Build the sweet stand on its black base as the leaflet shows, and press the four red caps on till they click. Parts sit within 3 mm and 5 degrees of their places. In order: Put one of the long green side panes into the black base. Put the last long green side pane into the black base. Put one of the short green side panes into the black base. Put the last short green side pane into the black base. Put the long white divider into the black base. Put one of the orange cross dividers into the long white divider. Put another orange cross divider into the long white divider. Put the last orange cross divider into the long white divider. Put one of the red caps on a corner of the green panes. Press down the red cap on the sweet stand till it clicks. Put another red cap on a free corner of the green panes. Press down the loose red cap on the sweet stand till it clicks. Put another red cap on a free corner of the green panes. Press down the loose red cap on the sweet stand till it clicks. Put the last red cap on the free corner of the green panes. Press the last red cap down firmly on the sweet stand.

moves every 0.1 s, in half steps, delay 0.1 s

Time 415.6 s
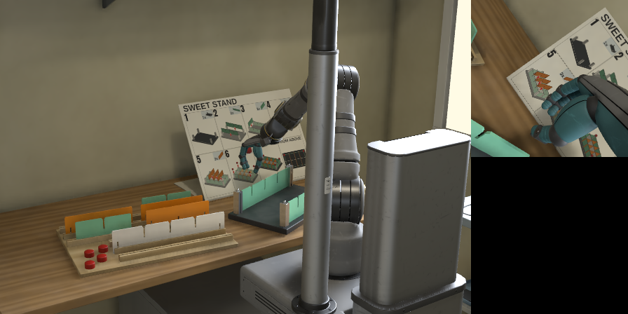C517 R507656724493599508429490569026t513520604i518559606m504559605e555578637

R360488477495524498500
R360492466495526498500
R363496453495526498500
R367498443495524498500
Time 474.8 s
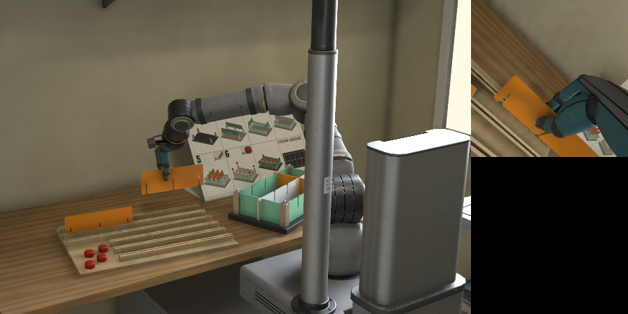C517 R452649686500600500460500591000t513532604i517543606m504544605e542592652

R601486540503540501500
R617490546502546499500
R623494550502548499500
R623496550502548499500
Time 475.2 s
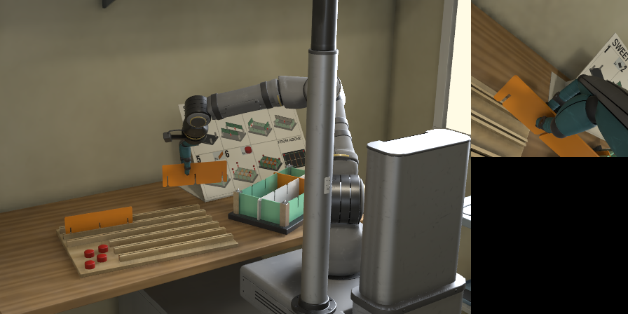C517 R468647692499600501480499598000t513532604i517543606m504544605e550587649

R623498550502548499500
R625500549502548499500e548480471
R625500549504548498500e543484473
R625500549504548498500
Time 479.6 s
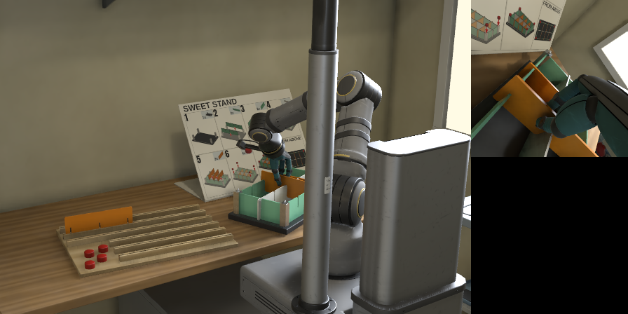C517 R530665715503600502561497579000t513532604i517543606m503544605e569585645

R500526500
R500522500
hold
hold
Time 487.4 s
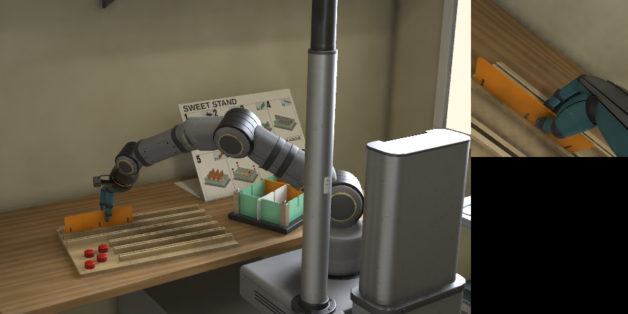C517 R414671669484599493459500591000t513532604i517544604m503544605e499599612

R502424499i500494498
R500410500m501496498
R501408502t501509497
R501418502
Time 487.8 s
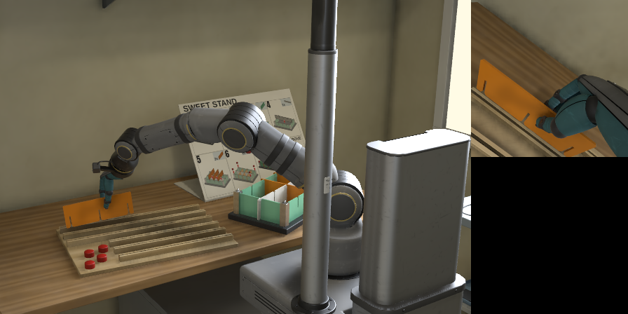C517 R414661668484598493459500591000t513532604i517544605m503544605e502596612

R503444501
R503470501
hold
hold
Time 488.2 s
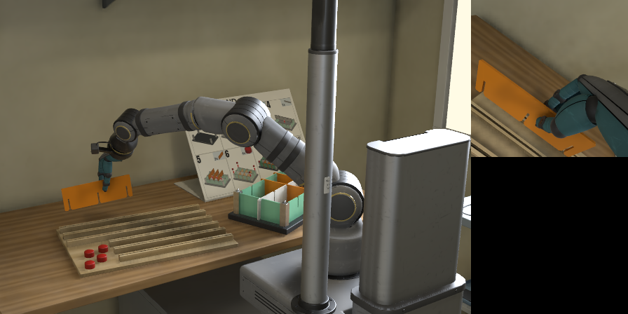C517 R414650668484599493459500591000t513532604i518544605m504544605e504593612

hold
hold
R525492509500506500500
R554486514499512503500
R590482523499522503500
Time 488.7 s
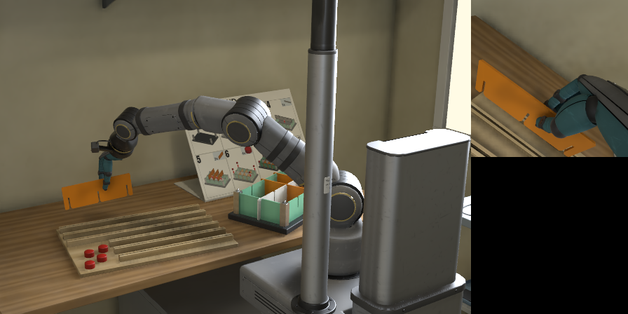C517 R416649669484599493460500592000t513532604i518544605m504544605e506591611

R618486528499530503500
R636490534501534502500
R643496535501536502500
R646498536501536502500
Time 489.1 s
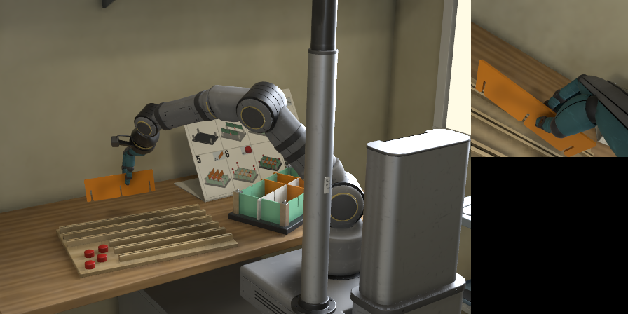C517 R434647673481598496475499597000t513532604i518544605m504544605e516581606

R646500536501538502500
R646500536501538502500
R646500536501538502500e571468488
R646500538501538502500e574472495
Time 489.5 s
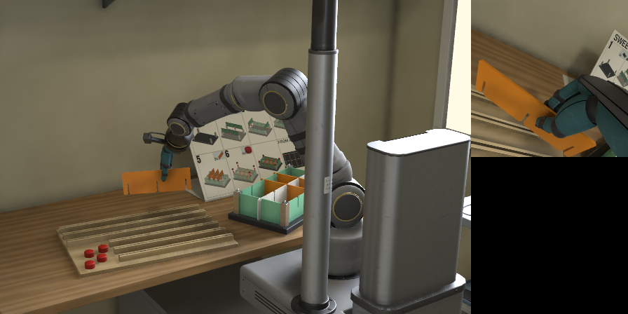C517 R455647678479598501493498600000t513532604i518544605m504544605e525575604

R646500538501538502500
R646500536501538502500
R646504536501538502500e634480571
R644506537501536502500
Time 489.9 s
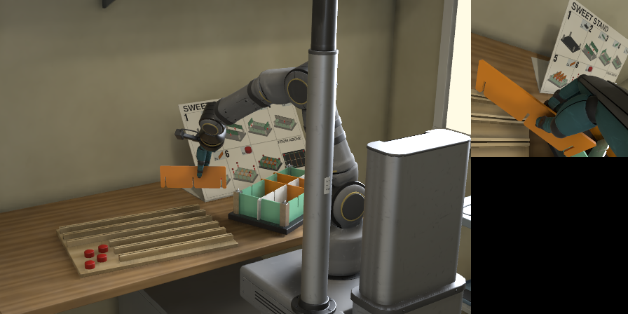C517 R478647683478597506514497599000t513532604i518544605m504544605e539571604

R644504539503536501500
R643500540505538502500t500509497m500497499
R642498538505538502500e607520518
R642504538504538500500e588520502
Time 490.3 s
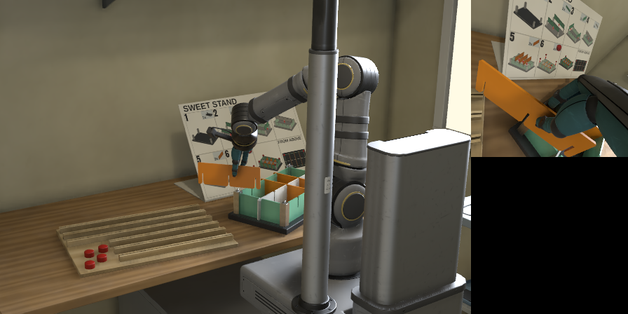C517 R501648689478597510533498594000t513532604i518544605m504544605e563570616

R637512536503536501500e570518492
R612522529503530501500e541510489
R580528520502522499500e518504490
R546522511e502500495
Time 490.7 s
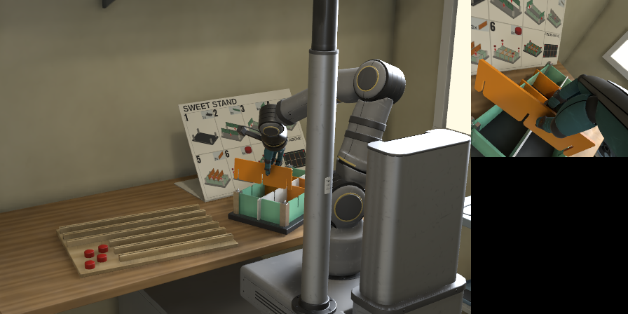C517 R523650694480597516551497586000t513532604i518544605m503544605e575573616

hold
R508504503
hold
hold
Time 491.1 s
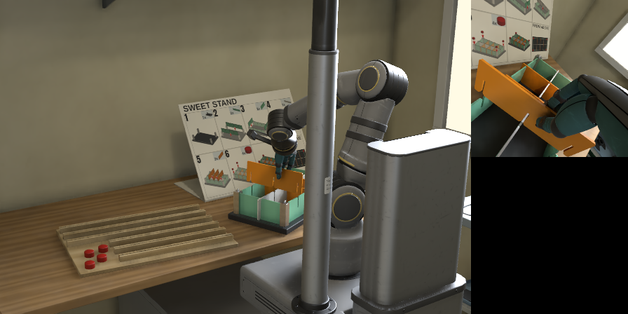C517 R529652695481597518556496583000t513532604i518544605m503544605e576573615

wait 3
R498502501
hold
hold
R499500503
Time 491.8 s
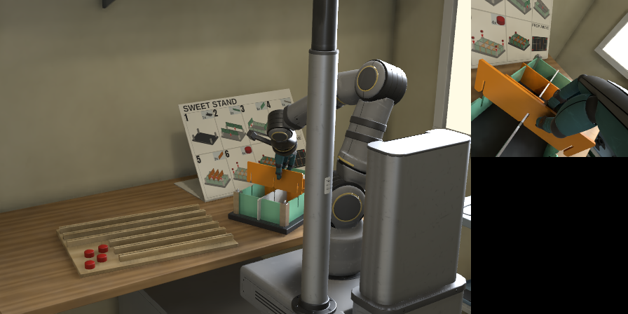C517 R529653695481597518556496583000t513532604i518544605m503544605e575573615

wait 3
R501502502498502501500
R503504503494502502500
R503512503
R501518502
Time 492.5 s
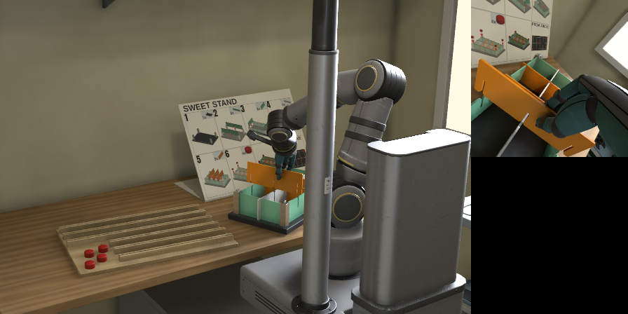C517 R529653696481597517556497582000t513532604i518544605m503544605e575573615

R501526502
R498530501
R501532502
R501528502t499508497m500496498
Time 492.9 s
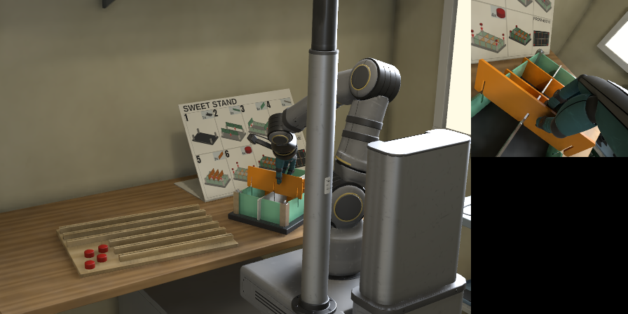C517 R529657696480597516557498582000t513532604i518544605m503544605e571572616

R501518502
hold
hold
hold
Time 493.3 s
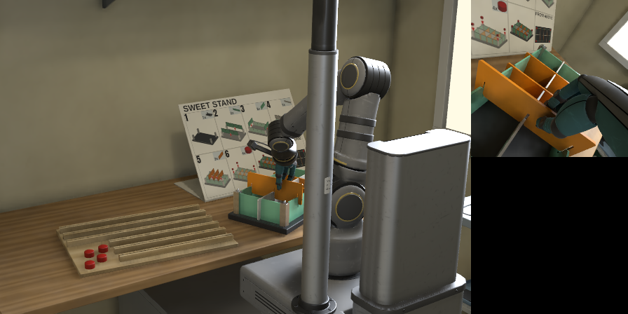C517 R529660696480597516557498582000t512532604i518544605m503544605e567571616

hold
R500504500500502500500
R500508500e491498504
R500514500e482498503
R500518500e475496502
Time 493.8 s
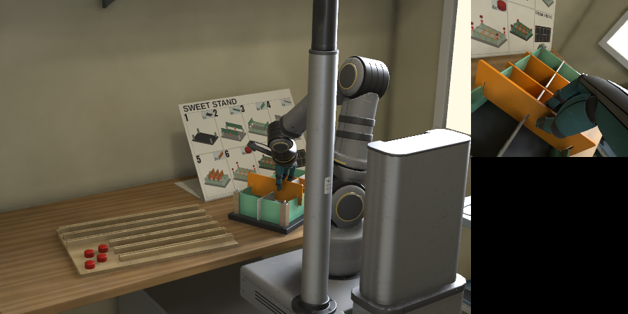C517 R529661696480597516557498582000t512532604i518544605m503544605e566571616

R501524502e466496501
R501526502e467498503
R501528502e476500510
R501528502e491504519
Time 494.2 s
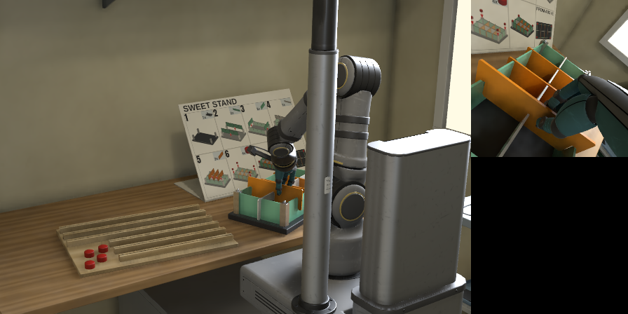C517 R529665696481597516557498582000t512532604i518543605m503543605e561570616

R501526502e502506525
R500522500
R500514500
hold
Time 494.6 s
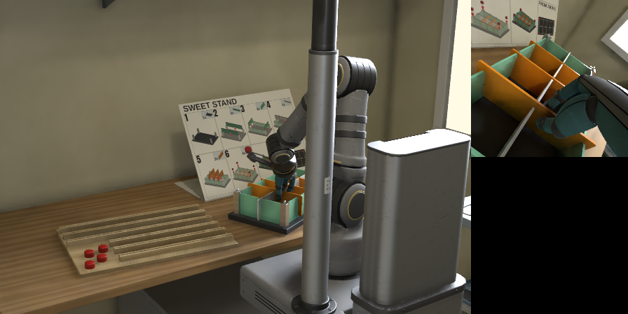C517 R529669696480597516557498582000t512532604i518543605m503543605e560571620

hold
hold
hold
Rt500504499i500498499m500498499
R501502502t500499500i500499500m500499500
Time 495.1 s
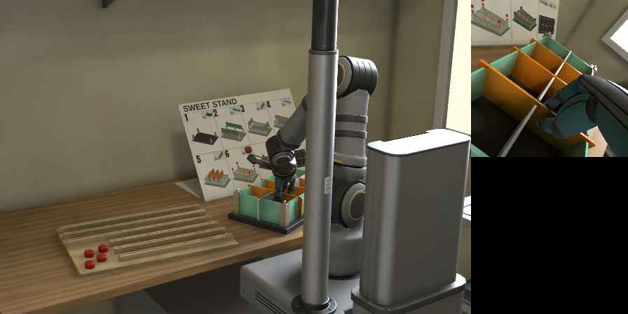C517 R529670696481597516557498582000t512532604i518543605m503543605e561571621

Ri500501500m500501500
Rt500499500i500502500m500502500
R498496501t500498500i500503500m500503500
R500488500t500497500i500503500m500503500
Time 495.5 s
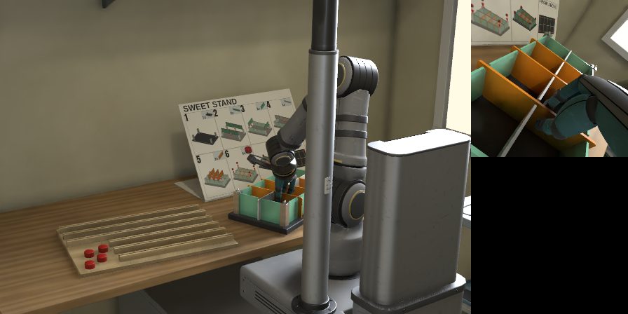C517 R529670696480597516557498582002t512530604i518545605m503545605e561572621

R500472500498500501500t500492500i500509500m500511500
R501460497497500499500t500487500i500515500m500514500e403484413
R491444493497498499500t500486500i500517501m500512500e372492387
R473428487501494497500m500511500e393502385
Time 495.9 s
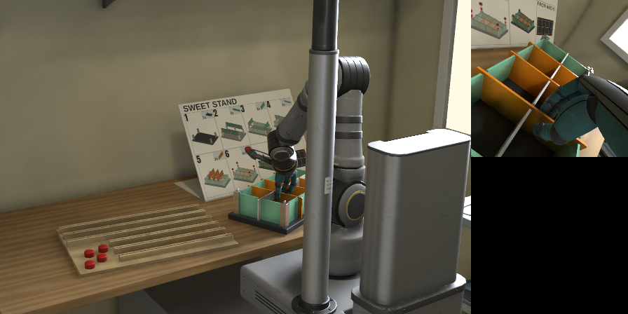C517 R530666695481597514557499582023t512520604i518557605m503557605e556570615

R441426473502488499500
R415438453499484498500m501505500
R396460438497480497500
R385478429496478495500t501500500
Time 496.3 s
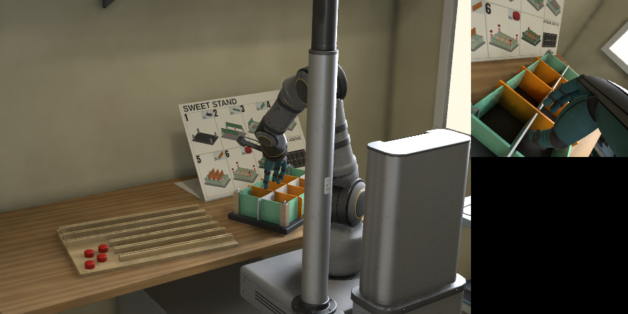C517 R520655690482597514552498585039t512513604i518565606m503565605e541570598

R382488426495476493500
R382494426495474493500e500502485
R382498426495474493500
R381500424495476493500
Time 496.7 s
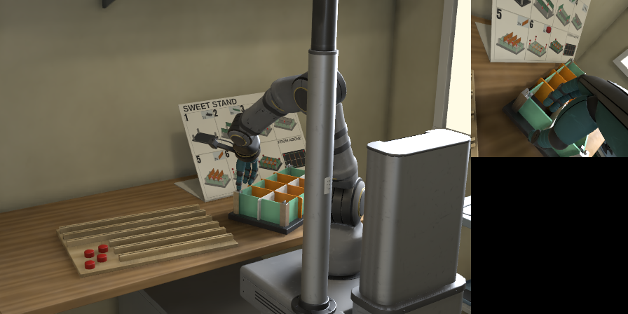C517 R501653678484598509540498592039t513513604i518565606m504566605e539572591

R381500424495476493500
R379500425495476493500
R380498427496476495500
R382500426496476495500
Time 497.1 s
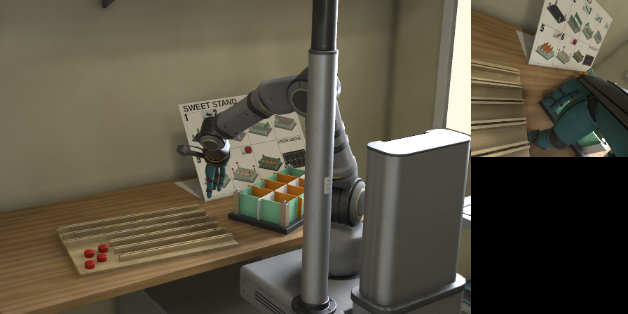C517 R481653666487599505527499596039t513513604i518565606m504566605e537572592

R381500424495476493500
R381502424497474493500
R381502424497474493500
R381502424497474493500
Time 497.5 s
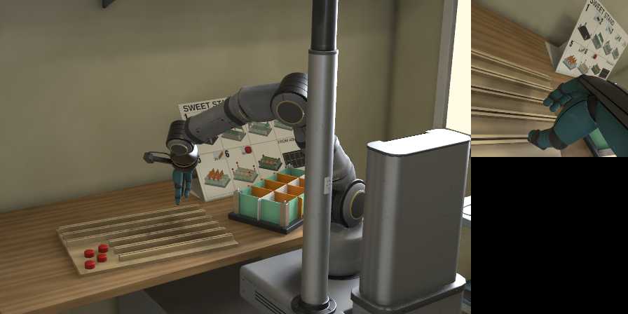C517 R461653654491600502514499599039t513513604i518565606m504566605e528576589

R381502424497476493500
R381504424498476494500
R384512425498476494500
R386520426500476494500
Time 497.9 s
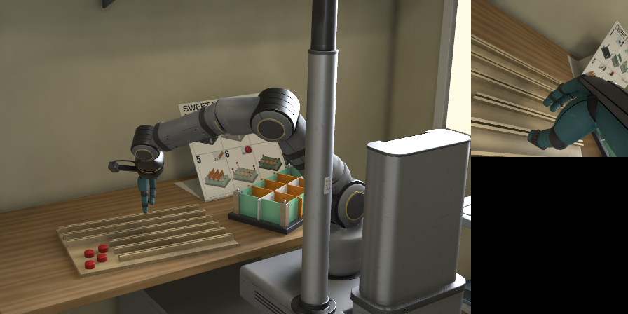C517 R442653642495600500501500600039t513513604i518565606m504566605e517583586

R393534432500476494500
R403550439500478496500
R421568451498484496500
R441582464499488498500
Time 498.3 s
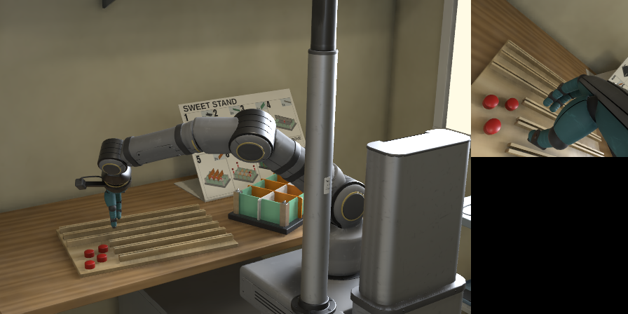C517 R423661630500600500487500599039t513513604i518565606m504566605e504597585

R463582479
R481570491
R492546497
hold
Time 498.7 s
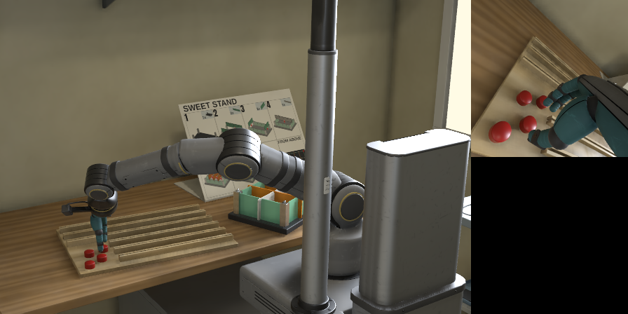C517 R418672627500600499484501599039t513513604i518565606m504566605e499603585

R501508502
R503502501500498500500
hold
hold
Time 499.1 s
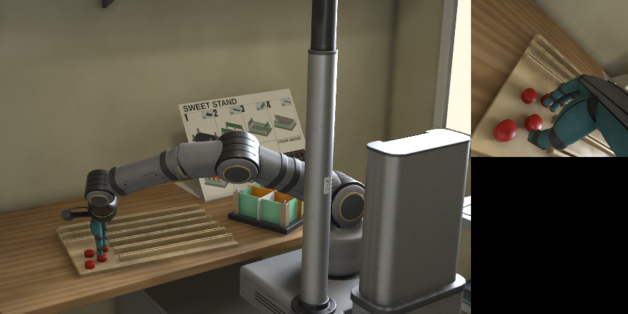C517 R418674627500600500483500599039t513513604i518565606m504566605e499605585

R502510504t500504500i500495500m500496500
R502522504t500505500i500494500m500495500
R502530504t500505500i500494500
R501528502t500504500i500494500m500495500
